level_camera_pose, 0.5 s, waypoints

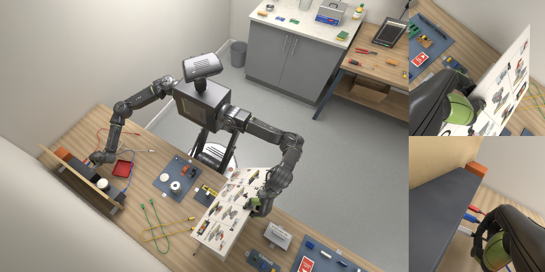R -771 1306 619, -34 94 -6, -80 -25 55, 0, tips 17 43 105, 19 53 107, 7 45 63, -10 43 56, -22 42 51. L 122 959 245, -67 72 19, -30 -50 81, 0, tips 22 -46 121, 23 -59 124, 6 -52 122, -10 -43 56, -22 -42 51. Base. Camera 1364, -5 85 53, 100 5 0
R307827405466594494420475555000t500500500i500500500m500500500r500500500l500500500 L530740311433572519470450581000t500500500i500500500m500500500r500500500l500500500 B500500500

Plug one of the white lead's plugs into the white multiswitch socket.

R307826404467594493419475554001t500492499i499507499m500500507r500498508l501498505 L530740311433571520471449581001t497460467i496526486m499518487r500499500l501501501
